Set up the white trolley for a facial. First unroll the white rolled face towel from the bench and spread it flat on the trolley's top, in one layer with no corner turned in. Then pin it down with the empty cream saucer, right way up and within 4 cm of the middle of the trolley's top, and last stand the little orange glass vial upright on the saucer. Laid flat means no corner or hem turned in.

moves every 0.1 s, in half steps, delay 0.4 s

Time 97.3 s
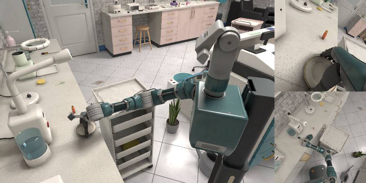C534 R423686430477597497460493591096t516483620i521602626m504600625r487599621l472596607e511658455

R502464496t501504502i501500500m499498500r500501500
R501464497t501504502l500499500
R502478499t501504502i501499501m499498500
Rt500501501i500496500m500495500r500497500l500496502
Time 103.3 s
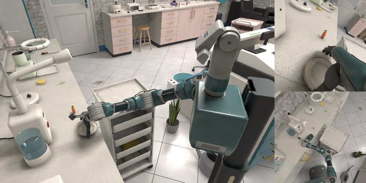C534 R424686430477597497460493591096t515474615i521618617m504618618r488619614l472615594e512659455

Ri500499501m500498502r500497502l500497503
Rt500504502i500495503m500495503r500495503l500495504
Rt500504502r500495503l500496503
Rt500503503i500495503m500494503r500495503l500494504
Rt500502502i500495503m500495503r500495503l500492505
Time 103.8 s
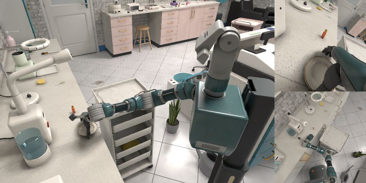C534 R424686429477597497460493591096t515477617i521617618m504617619r488617615l472614595e512660455

Rt500502502m500495503r500495502
Rt500505503i500495503m500495502r500495502l500495503
Rt500501500i500495502m500495501r500495501l500495502
Rm500495500r500494500l500496502
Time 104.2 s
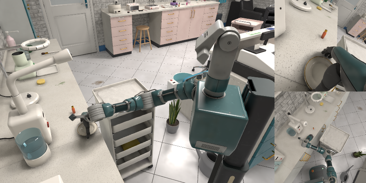C534 R424686430477597497460493591096t515481619i521612621m504612622r488611619l472607600e512660455

Ri500496501m500495500
Rm500495500r500496500l500498501
Ri500493501m500494500r500495500l500497501
Ri500493500r500495500l500496501
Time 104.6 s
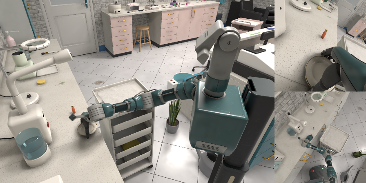C534 R424686429477597497460493591096t515483621i521605624m504605625r488604622l473597606e512660455

Rm500500501r500495500l500498501
Rt500504501i501500500m500499500l500502499
Rt500508502i500500501r500499500
Rt499508503i500499501
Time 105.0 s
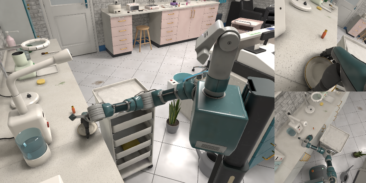C534 R424686430477597497460493591096t515481620i521599625m504600625r488598621l473594607e512660455

Ri500496501m500498500
Rt498504501l499502499
Rm500497501r500497501
Rt497504501i499496501
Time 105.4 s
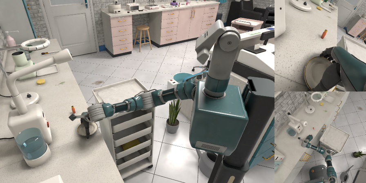C534 R424686430477597497460493591096t516483620i521599625m504599625r488597621l473592608e512660455

hold
hold
R501498497r501499500l500503499
hold
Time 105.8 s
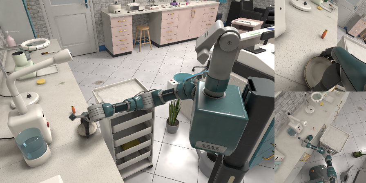C534 R424686430477597497460493591096t517484620i521599625m504599625r487598621l473592608e512660455

R501496497
R503494498
R503490498
R502488499
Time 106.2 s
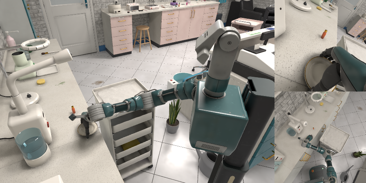C534 R424686429477597497460493591096t516483621i521599625m504599626r487598622l473592608e512660455

R501488497
R501486497
R501484497
R501486497
